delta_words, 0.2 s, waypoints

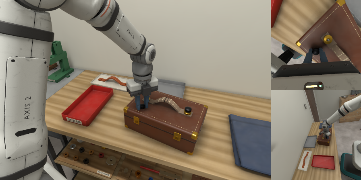R 22 431 532, 0 100 -1, 93 0 38, 23. Camera 1355, -1 56 83, 100 1 0

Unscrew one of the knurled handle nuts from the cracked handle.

R up 1 tipaway 0 open 16
